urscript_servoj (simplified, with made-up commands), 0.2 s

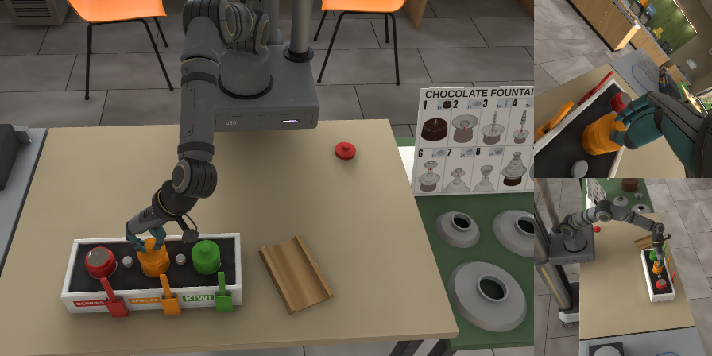R joints 23 49 17 73 123 -64 -73, 561 -215 143, 1 0 -100, -1 -100 0, 14, tips 12 25 104, 18 52 105, 4 52 105. Torso joints 588. Base. Camera 1082 -38 962, -64 7 -77, 7 100 2
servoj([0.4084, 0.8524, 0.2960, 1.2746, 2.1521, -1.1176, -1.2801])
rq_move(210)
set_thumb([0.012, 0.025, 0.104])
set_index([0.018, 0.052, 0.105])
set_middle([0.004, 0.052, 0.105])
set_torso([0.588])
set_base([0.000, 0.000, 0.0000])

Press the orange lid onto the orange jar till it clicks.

servoj([0.4044, 0.8739, 0.2879, 1.2869, 2.1357, -1.0908, -1.2489])
rq_move(255)
set_thumb([0.014, 0.040, 0.099])
set_index([0.018, 0.042, 0.102])
set_middle([0.004, 0.048, 0.104])
set_base([0.000, 0.000, 0.0001])
